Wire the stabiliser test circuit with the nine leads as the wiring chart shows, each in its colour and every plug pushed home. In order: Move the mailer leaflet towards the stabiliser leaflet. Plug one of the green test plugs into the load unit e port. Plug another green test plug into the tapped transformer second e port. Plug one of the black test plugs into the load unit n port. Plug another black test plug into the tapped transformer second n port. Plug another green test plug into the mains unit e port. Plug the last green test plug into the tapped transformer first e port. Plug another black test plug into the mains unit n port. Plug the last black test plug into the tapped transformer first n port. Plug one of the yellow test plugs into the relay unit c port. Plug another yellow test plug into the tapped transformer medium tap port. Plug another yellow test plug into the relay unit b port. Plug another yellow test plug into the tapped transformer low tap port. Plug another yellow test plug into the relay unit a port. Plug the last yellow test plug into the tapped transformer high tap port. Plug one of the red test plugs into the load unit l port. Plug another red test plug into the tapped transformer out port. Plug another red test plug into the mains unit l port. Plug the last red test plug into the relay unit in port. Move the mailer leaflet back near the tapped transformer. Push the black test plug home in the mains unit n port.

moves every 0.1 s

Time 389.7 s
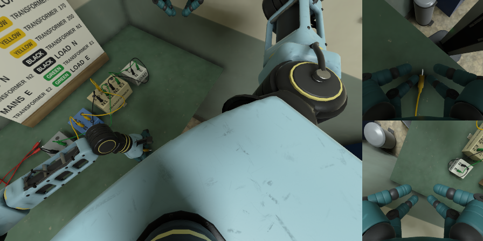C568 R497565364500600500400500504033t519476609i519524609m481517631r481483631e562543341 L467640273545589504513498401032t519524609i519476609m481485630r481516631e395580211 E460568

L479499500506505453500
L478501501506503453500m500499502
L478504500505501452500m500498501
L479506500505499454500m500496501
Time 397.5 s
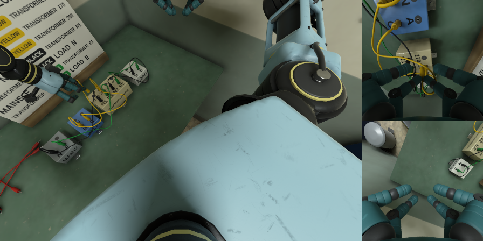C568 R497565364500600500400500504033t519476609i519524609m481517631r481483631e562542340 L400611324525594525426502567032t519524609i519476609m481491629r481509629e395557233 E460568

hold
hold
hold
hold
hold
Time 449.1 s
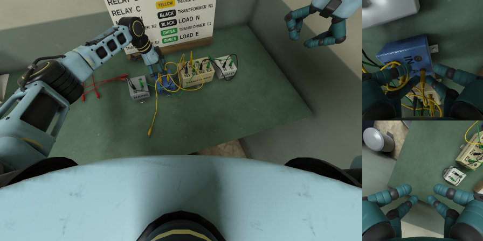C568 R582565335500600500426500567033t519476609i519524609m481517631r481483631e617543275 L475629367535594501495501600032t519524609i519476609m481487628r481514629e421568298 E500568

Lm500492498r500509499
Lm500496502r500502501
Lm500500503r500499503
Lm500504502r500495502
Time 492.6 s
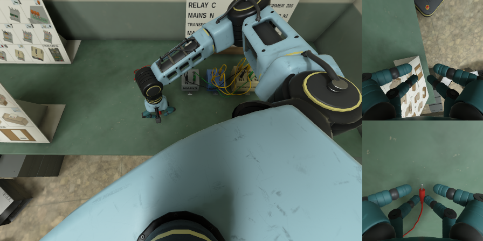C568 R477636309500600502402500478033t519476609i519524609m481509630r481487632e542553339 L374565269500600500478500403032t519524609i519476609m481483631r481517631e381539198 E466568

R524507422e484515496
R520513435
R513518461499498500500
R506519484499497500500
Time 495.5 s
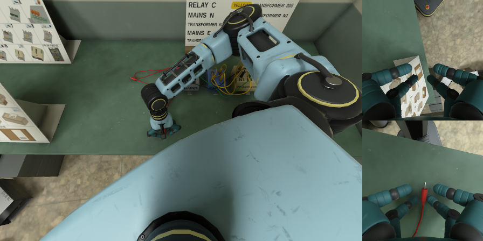C567 R483642292508596474402502478033t519476609i519524609m481515629r481483630e541560338 L374565269500600500478500403032t519524609i519476609m481483631r481517631e381539199 E466568

R497495511454504492500m500500502r500501503
R496497512453504492500r500507501
R497499512453504493500m500500502r500507501
R497502512453503494500r500508501
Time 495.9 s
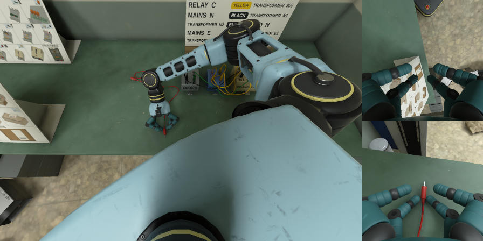C568 R482640295515570430402502481033t519476609i519524609m481514630r481487631e543567336 L374565269500600500478500403032t519524609i519476609m481483631r481517631e381539199 E466568

R497505512453502493500m500501501r500507501
R498507511456502494500m500503500r500503501
R498507506468501496500
R499505502482501498500m500501498r500494499
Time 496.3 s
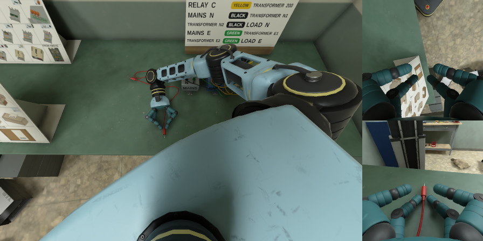C568 R481640299517532407402501482033t519476609i519524609m481516631r481490632e533580328 L374565269500600500478500403032t519524609i519476609m481483631r481517631e381539199 E466568

Rm500500497r500493498
Rm500499497r500493499
R502503498500500501500m500499498r500492499
Rm500499500r500490500
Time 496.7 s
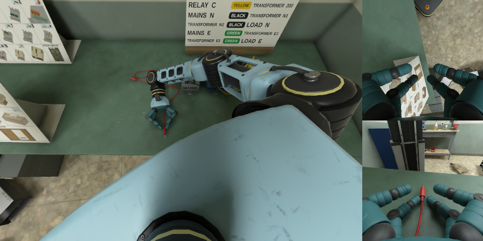C567 R481640298517529406402501482033t519476609i519524609m481515628r481487629e530582327 L374565269500600500478500403032t519524609i519476609m481483631r481517631e381539199 E466568

Rm500500502r500489502
Rm500498503r500491504
Rm500497502r500497503
R503500499m500498502r500503502
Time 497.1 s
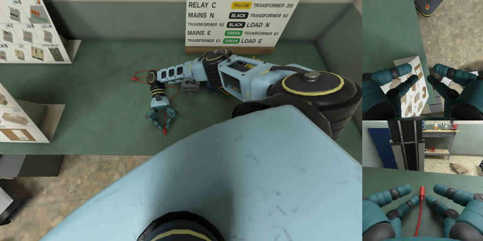C568 R480640298517529406402500482033t519476609i519524609m481513630r481485630e531582326 L374565269500600500478500403032t519524609i519476609m481483631r481517631e382539199 E466568

R503499499
R503499498501503498500
R502499499501505497500m500503498r500499501e505497503
R501500499m500507498r500498501
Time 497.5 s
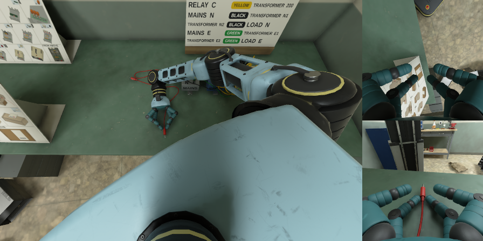C568 R481640298515529405401502485033t519476609i519524609m481514630r481487631e532581327 L374565269500600500478500403032t519524609i519476609m481483631r481517631e381539198 E466568

R501502499500503499500m500507498r500496502
Rr500498501
Rm500501500r500499500
Rm500498501
Rm500495502r500499499
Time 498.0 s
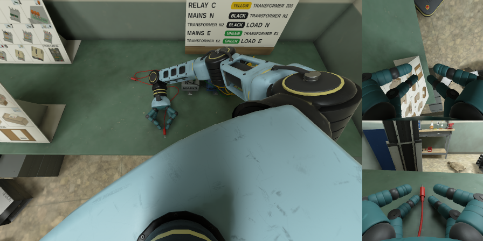C568 R480640298513529405401502487033t519476609i519524609m481518629r481486632e532581327 L374565269500600500478500403032t519524609i519476609m481483631r481517631e381539199 E466568

Rm500493502r500500499
Rm500493502
Rm500492501r500501499
R503500498m500493499r500501500
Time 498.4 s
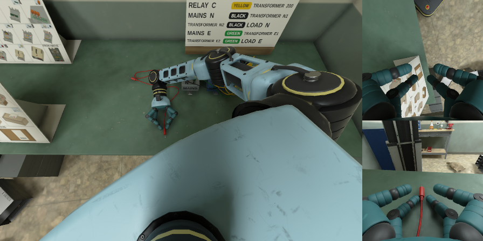C568 R480640298512529405401502488033t519476609i519524609m481514632r481486631e533581327 L374565269500600500478500403032t519524609i519476609m481483631r481517631e381539198 E466568

R503499498m500494497
R503499499500500500500m500500497
Rm500507498
R502499500m500507498
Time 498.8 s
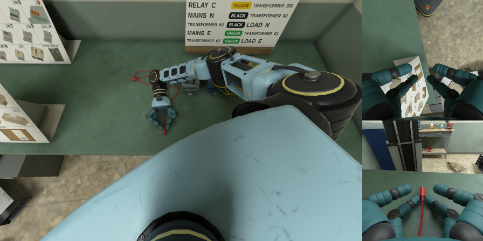C568 R481640298512529405401502488033t519476609i519524609m481514629r481486631e533581327 L374565269500600500478500403032t519524609i519476609m481483631r481517631e381539198 E466568

Rm500505500
Rm500501501r500499500
R501499499m500499502
R501498499500501500500m500499502
R501499499500502500500r500499500
R501500500
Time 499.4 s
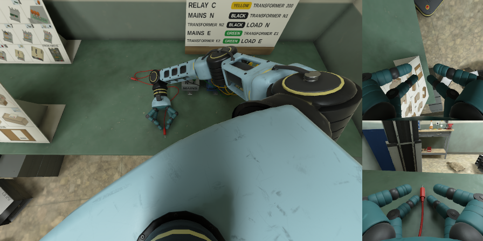C568 R481640298512529405401502488033t519476609i519524609m481516630r481485631e534581328 L374565269500600500478500403032t519524609i519476609m481483631r481517631e381539198 E466568

R501501500
R501501500
hold
hold
Rm500501501r500503500
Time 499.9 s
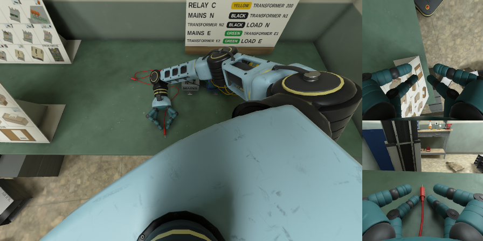C568 R481640298511529405401502489033t519476609i519524609m481516631r481485631e534581328 L374565269500600500478500403032t519524609i519476609m481483631r481517631e381539198 E466568

Rr500517493
Rm500492500
Rm500483493r500517492
Rr500516491
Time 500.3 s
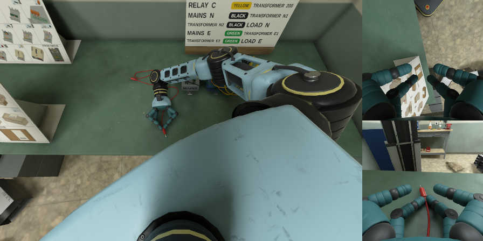C568 R481640298511529405401502489033t519476609i519524609m481514631r481497627e534581328 L374565269500600500478500403032t519524609i519476609m481483631r481517631e381539198 E466568

Rr500515490
R502500499
hold
Rr500514491
hold
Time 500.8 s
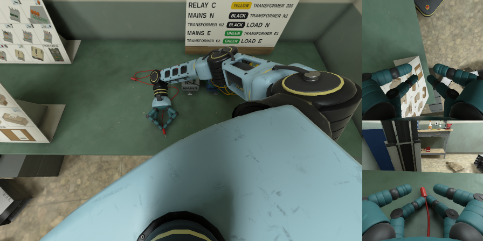C568 R481640298511529405401502489033t519476609i519524609m481514631r481498626e534581328 L374565269500600500478500403032t519524609i519476609m481483631r481517631e381539198 E466568

hold
R501487499
R500472500
R499451501500502500500
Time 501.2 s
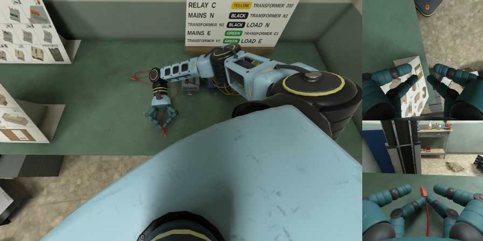C568 R481637298511529405401502489033t519476609i519524609m481514631r481498626e536580329 L374565269500600500478500403032t519524609i519476609m481483631r481517631e381539198 E466568

R499435502500503500500e527471518
R499423503500505500500e530466518
R497416505499507500500e531463516
R496414507499510500500e532465512
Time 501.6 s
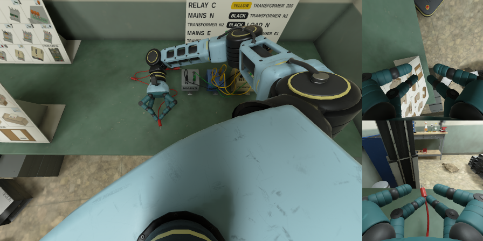C568 R479612299505530405400502496033t519476609i519524609m481514631r481498626e545570334 L374565269500600500478500403032t519524609i519476609m481483631r481517631e381539198 E466568

R495413509499513500500e532466509
R494413511499515500500e531467506
R493413512499518501500
R492413514499520501500e529477500
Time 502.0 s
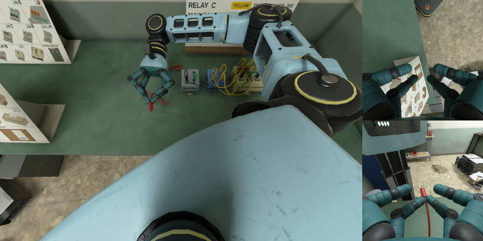C568 R477589302491531405401502510033t519476609i519524609m481514631r481498626e555559337 L374565269500600500478500403032t519524609i519476609m481483631r481517631e381539198 E466568

R490413516499523501500e528486497
R489414518498525501500e526488496
R489415520499528501500e522489496
R489415521499530501500e520488496
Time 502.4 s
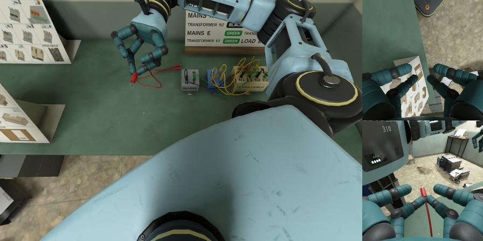C568 R472559309463531412408501539033t519476609i519524609m481514631r481498626e564554336 L374565269500600500478500403032t519524609i519476609m481483631r481517631e381539198 E466568

R491416522499533501500e521484495
R497417522499536501500
R505418522499539502500
R517422520499542502500
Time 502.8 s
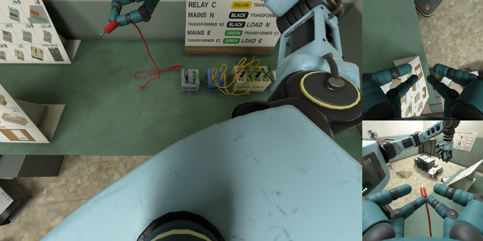C568 R470533316433532433430501571033t519476609i519524609m481514631r481498626e572547334 L374565269500600500478500403032t519524609i519476609m481483631r481517631e381539198 E466568

R528427519500545502500
R542436516500546502500
R553445513500546502500
R563456510500546502500
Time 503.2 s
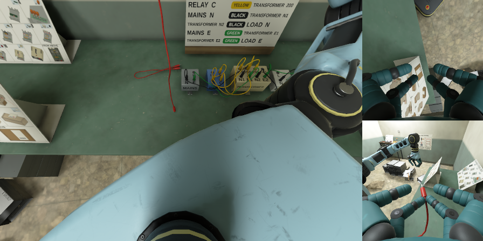C568 R482513323409531474472500596033t519476609i519524609m481514631r481498626e590540323 L374565269500600500478500403032t519524609i519476609m481483631r481517631e381539198 E466568

R570465508500545502500
R576475505501543501500
R580483503501541501500e541515431
R582490502500539500500
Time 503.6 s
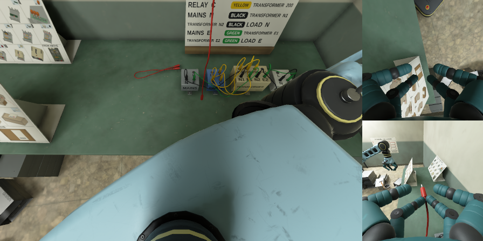C568 R505505327406530519519498598033t519476609i519524609m481514631r481498626e607541302 L374565269500600500478500403032t519524609i519476609m481483631r481517631e381539199 E466568

R583494501500538500500
R584497501500536500500
R585498500500535500500
R585499500500534499500
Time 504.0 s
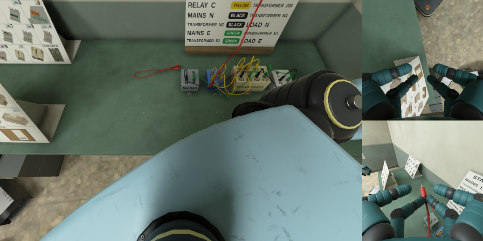C567 R532504329420528554556499583033t519476609i519524609m481514631r481498626e614550280 L374565270500600500478500403032t519524609i519476609m481483631r481517631e381539199 E466568

R586500500499534499500e500521449
R586499500499534499500e497519465
R586499500499533499500e496519483
R586499501500532499500e496518492
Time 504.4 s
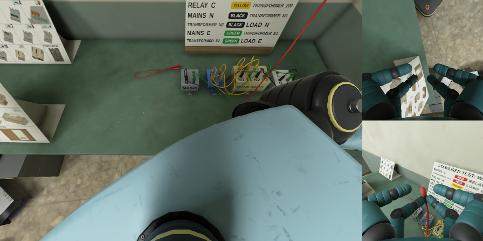C567 R559504330445528578581499558033t519476609i519524609m481514631r481498626e613557267 L374565270500600500478500403032t519524609i519476609m481483631r481517631e381539199 E466568

R586499501500532499500e497517500
R586499502500531499500e497511497
R586499502499531499500e498507496
R586499502499530499500e498503492
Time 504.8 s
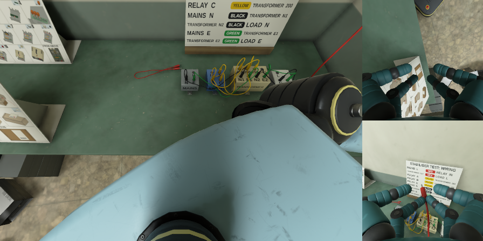C567 R586503331473527592596499528033t519476609i519524609m481514631r481498626e612562266 L374565270500600500478500403032t519524609i519476609m481483631r481517631e381539199 E466568

R586499501499529499500e499502497
R586499502499528500500e500501500
R586500502500528500500e500500499
R586500503500527500500e501496496
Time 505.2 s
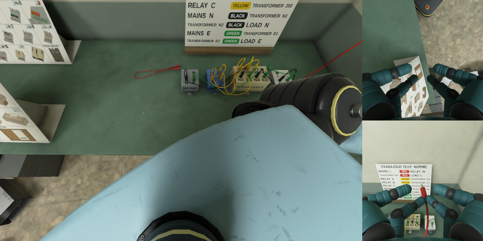C567 R614503332501527596600500499033t519476609i519524609m481514631r481498626e612563265 L374566270500600500478500403032t519524609i519476609m481483631r481517631e381539199 E466568

R586500503500527499500e502495505
R586501503499526499500e502495506
R585502504499526499500
R585504505499526499500
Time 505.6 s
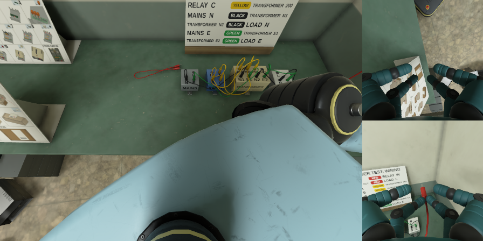C567 R642503334527528592596500472033t519476609i519524609m481514631r481498626e612561266 L374565270500600500478500403032t519524609i519476609m481483631r481517631e381539199 E466568

R585507504500526499500
R584513504500526499500
R580521504500524499500
R564538504498520499500e497514504
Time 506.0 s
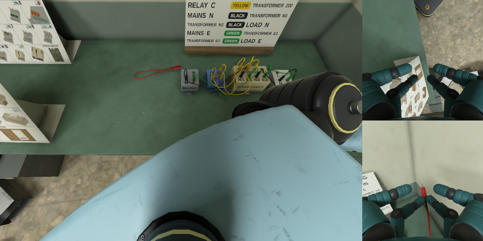C567 R668507335550527582585501448033t519476609i519524609m481514631r481498626e613559266 L374565270500600500478500403032t519524609i519476609m481483631r481517631e381539199 E466568

R543555503497513500500e492532511
R511566503492504502500e487543514
R483569504487495505500e486541508
R460566504481488508500e488530498
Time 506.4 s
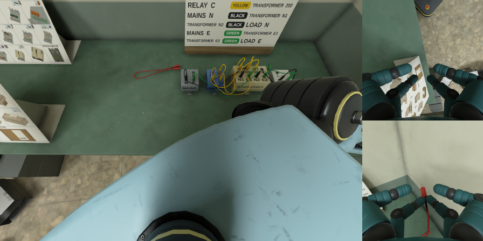C568 R672528335553535577583498444033t519476609i519524609m481514631r481498626e609570269 L374565270500600500478500403032t519524609i519476609m481483631r481517631e380539199 E466568

R447562503477484510500e491520491
R439557503473481511500
R436555504471480510500
R436554508468479509500
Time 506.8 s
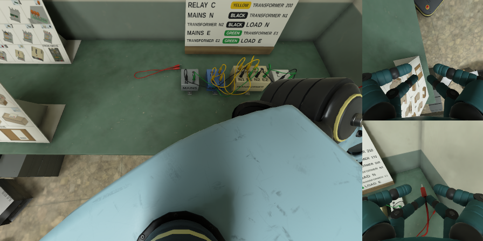C567 R654546337535560572592493461033t519476609i519524609m481514631r481498626e607576266 L374565270500600500478500403032t519524609i519476609m481483631r481517631e381539199 E466568

R440552510467479508500
R456538508475484506500
R475522504484490504500
R489509501
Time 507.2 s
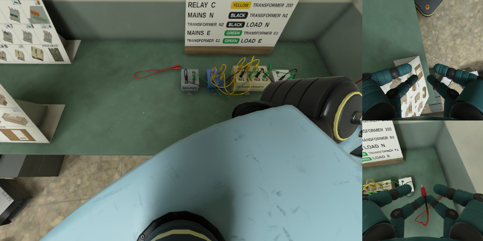C568 R640558339521578559597490478033t519476609i519524609m481514631r481498626e607575264 L374565270500600500478500403032t519524609i519476609m481483631r481517631e381539199 E466568

hold
hold
hold
hold
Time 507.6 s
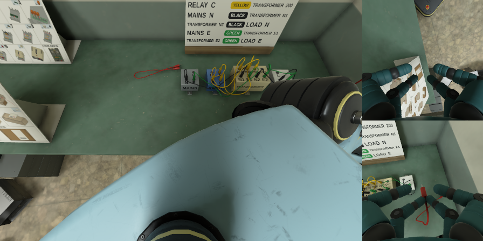C567 R640559339520579557597491479033t519476609i519524609m481514631r481498626e607574264 L374565270500600500478500403032t519524609i519476609m481483631r481517631e381539199 E466568

hold
R499499499
hold
R499499499
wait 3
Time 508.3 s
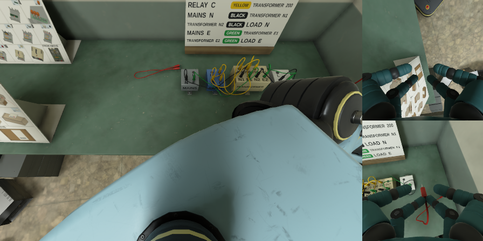C567 R639559339520579557597491479033t519476609i519524609m481514631r481498626e607574264 L374565270500600500478500403032t519524609i519476609m481483631r481517631e381539199 E466568

R488522508489492501500
R476544519477485502500e507485505
R467557530466480501500e514466509
R466558538462478498500e519447520
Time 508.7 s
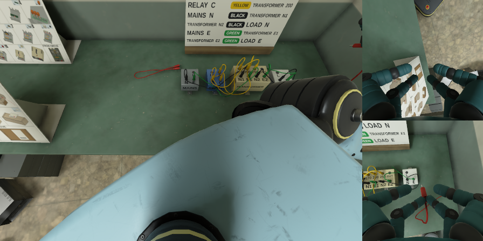C567 R633569344513589544599489493033t519476609i519524609m481514631r481498626e609570266 L374565270500600500478500403032t519524609i519476609m481483631r481517631e381539199 E466568

R470556543460478494500e518435537
R475556546461478491500e510439559
R479560548463479489500e499451574
R482564548465480487500e486466583
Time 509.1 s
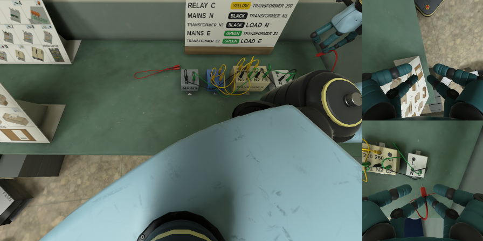C567 R625587358515599505596484523033t519476609i519524609m481514631r481498626e613552281 L374565270500600500478500403032t519524609i519476609m481483631r481517631e381539199 E466568

R484571543470482486500e477480581
R487575536476484486500e470491575
R491570524484489489500
R495558514491493492500
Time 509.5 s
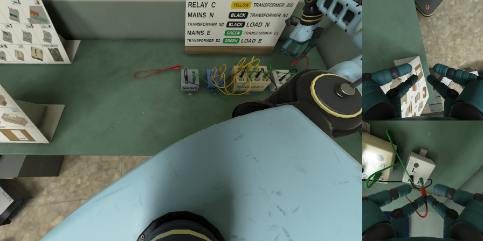C568 R621610369529593479588482544033t519476609i519524609m481514631r481498626e605546304 L374565269500600500478500403032t519524609i519476609m481483631r481517631e381539198 E466568

R498538505
hold
hold
R500502499501499500500
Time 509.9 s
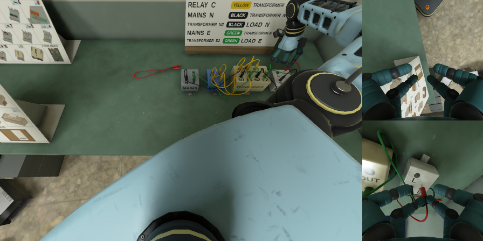C568 R620620371534591477586480547033t519476609i519524609m481514631r481498626e602547310 L374565269500600500478500403032t519524609i519476609m481483631r481517631e381539198 E466568

hold
hold
hold
hold
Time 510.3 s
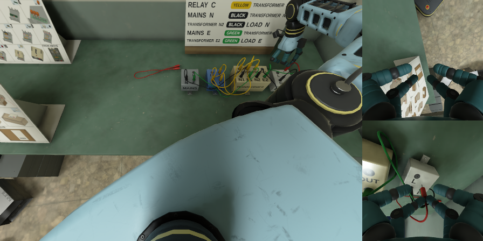C568 R620620371534591478586480548033t519476609i519524609m481514631r481498626e602547310 L374565269500600500478500403032t519524609i519476609m481483631r481517631e381539199 E466568

R493502504501500502500
R487505508501500503500
R487507507
R492507504500499502500
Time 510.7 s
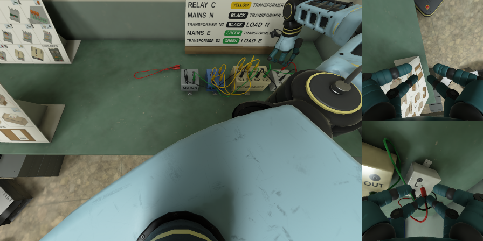C568 R617621373532592478586482548033t519476609i519524609m481514631r481498626e601547312 L374565269500600500478500403032t519524609i519476609m481483631r481517631e381539199 E466568

R497506501
R499506499
R500506498
R500506498
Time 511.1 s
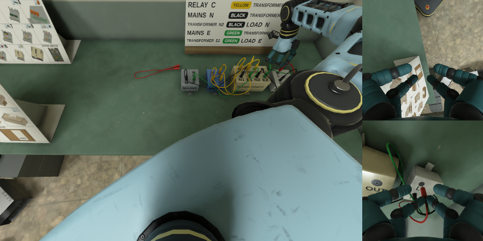C568 R617624373531593478586483548033t519476609i519524609m481514631r481498626e600547313 L374565269500600500478500403032t519524609i519476609m481483631r481517631e381539199 E466568

R500504499
hold
hold
hold
